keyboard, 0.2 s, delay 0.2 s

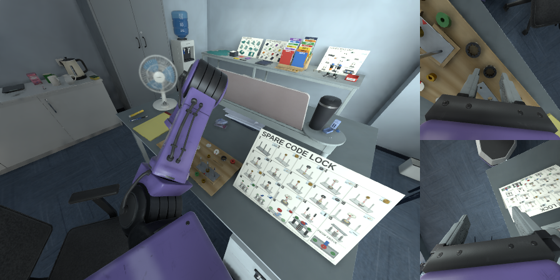R 433 166 9, 0 100 0, -56 0 83, 94. L -154 581 522, 0 100 0, -99 0 12, 46. Base. Head 56 42. Camera 628, 0 67 74, 100 0 0

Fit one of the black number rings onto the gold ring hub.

L> f18
